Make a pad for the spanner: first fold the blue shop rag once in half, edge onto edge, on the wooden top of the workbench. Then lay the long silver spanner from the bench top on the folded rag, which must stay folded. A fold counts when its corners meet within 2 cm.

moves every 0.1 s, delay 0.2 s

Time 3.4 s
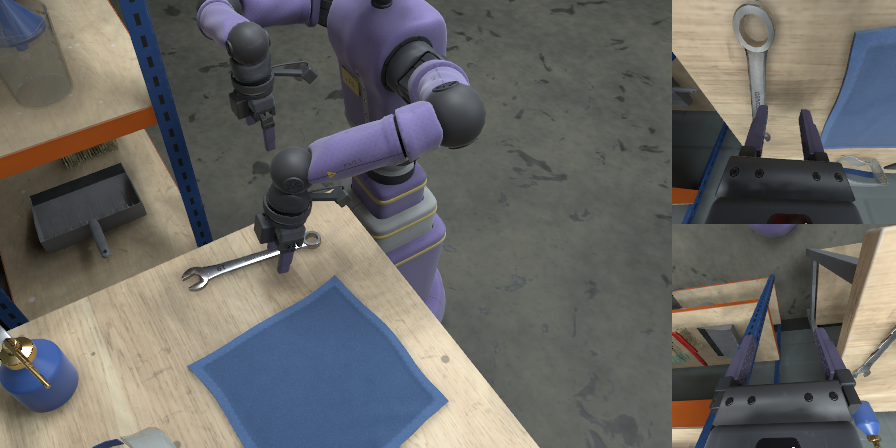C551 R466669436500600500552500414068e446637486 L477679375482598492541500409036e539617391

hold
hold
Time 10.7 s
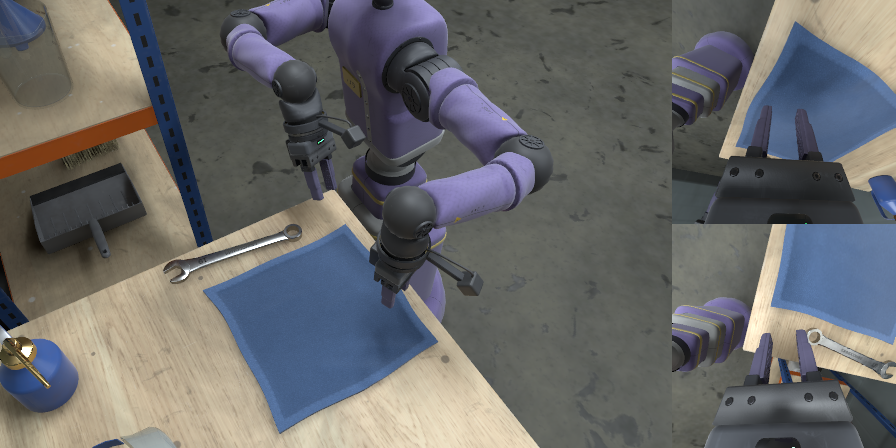C551 R496670400525589460440482422027e459639468 L523674355499600501437500423027e566639389

R513519487498517485500 L514513493499516500500
R508519493498511490500 L509514497499511499500
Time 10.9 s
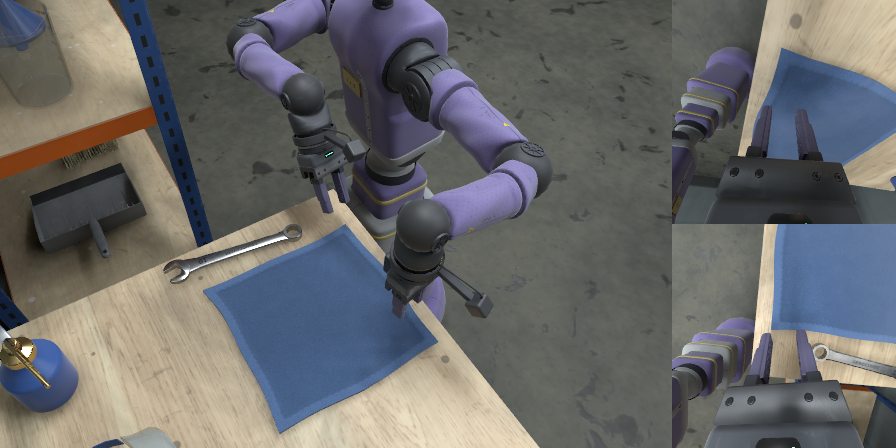C551 R501672395528585455427488433027e462641466 L527676351500600501425500434027e567642389

R504517498499506495500 L505512500
R501509501 L503507503
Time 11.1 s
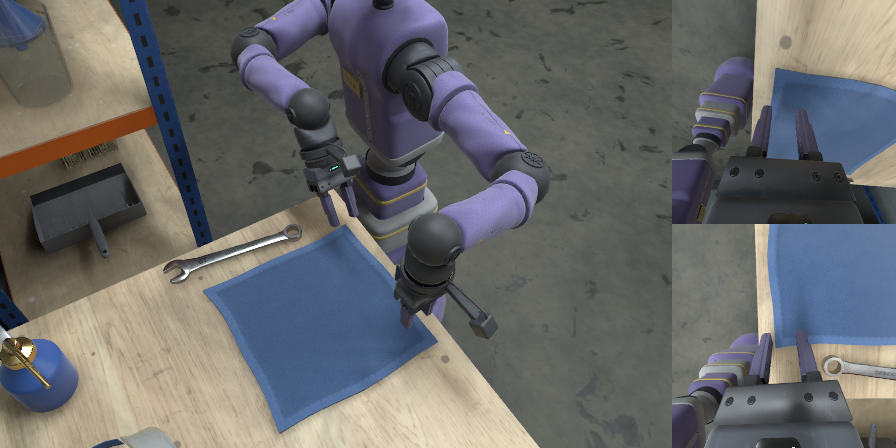C551 R504677391531581450418497443027e463645465 L530679348500600500417500444027e567646389

hold
hold
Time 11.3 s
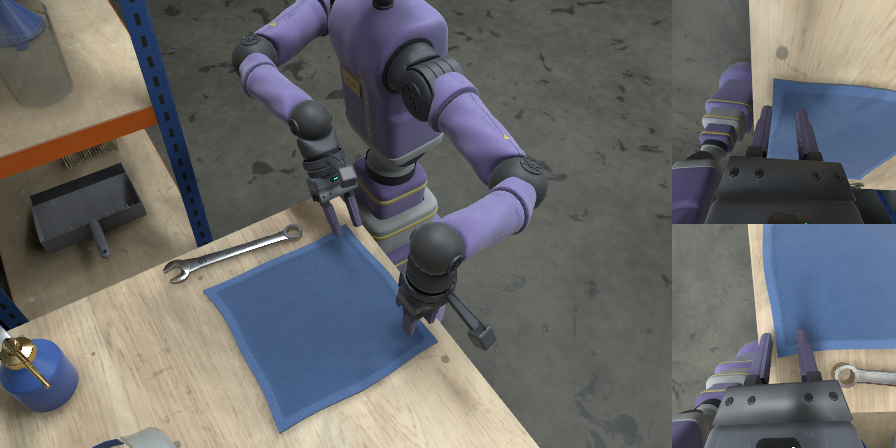C551 R505681390532579448415500447027e463648465 L531682347500600500415500447027e567648389

hold
hold
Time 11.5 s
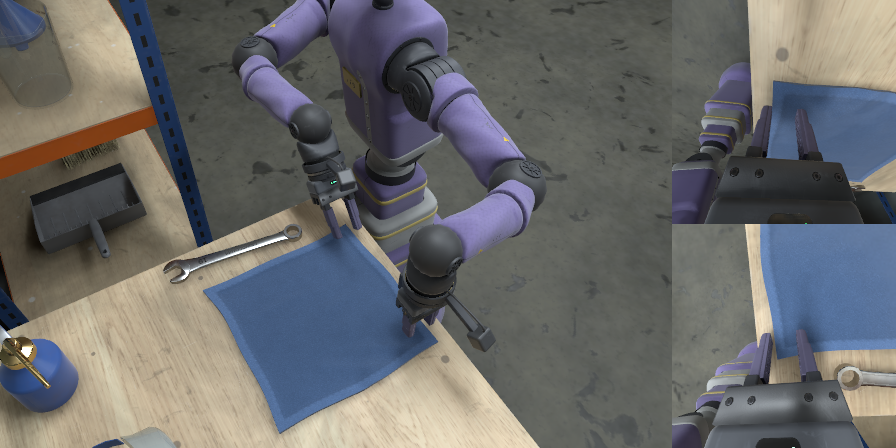C551 R505681390532579448415500448027e463649465 L531682348500600500415500447027e567649389

hold
R501499503
R501499504
hold
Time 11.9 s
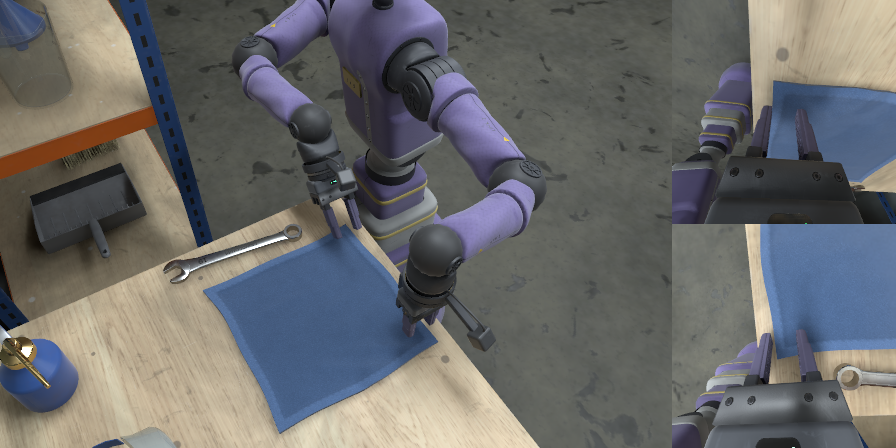C551 R505681390532579448415500448027e463649465 L531682348501600500415500447027e567649389

hold
hold
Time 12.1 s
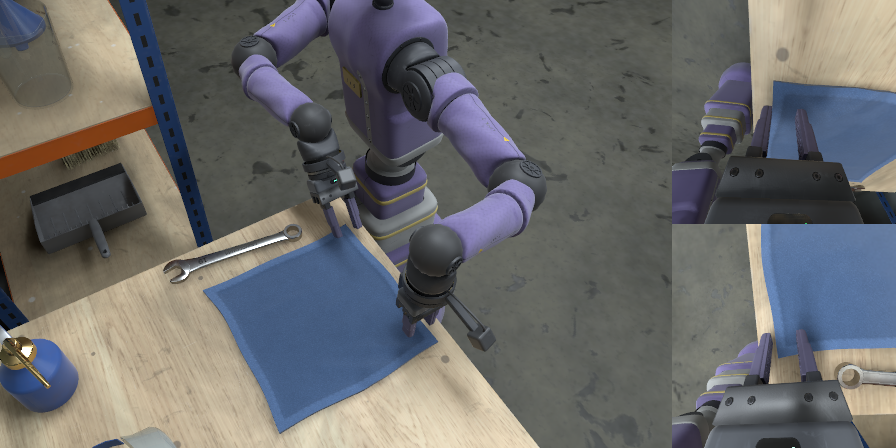C551 R505681391532579448415500448027e463649465 L531682348500600500415500447027e567649389

R501500501 L503500503500501501500
R502501501 L504502503
R502502500 L506503504500501500500
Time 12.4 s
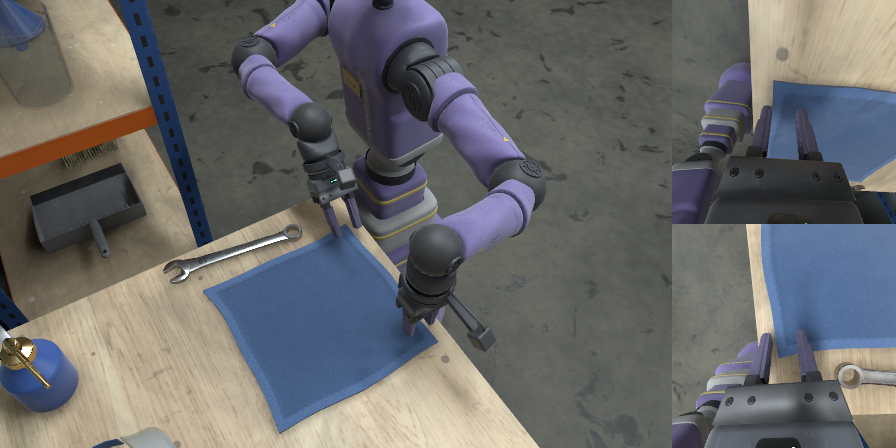C551 R505681391532579448415500448027e463649465 L531682348500600500415500447027e567649389

R501504500 L505504504500501500500
R500505501 L503505504
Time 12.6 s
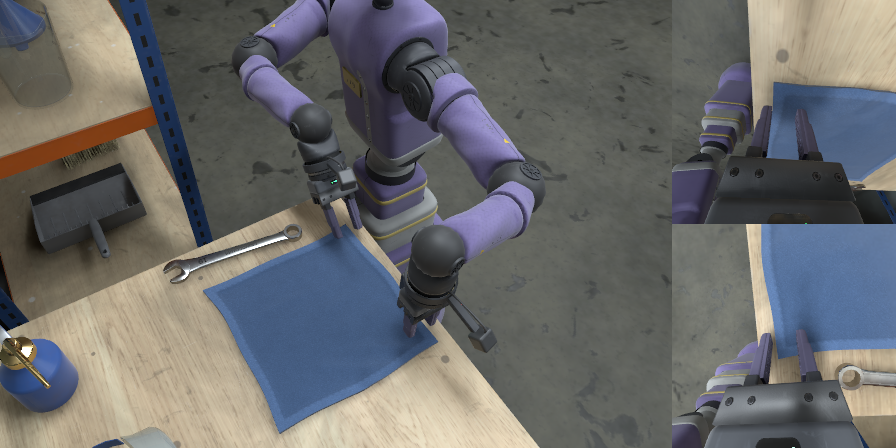C551 R505682391532579448415500448027e463649465 L531683347500600500415500448027e567651389

R500505502 L502505503
R500505503 L502505503e502497501
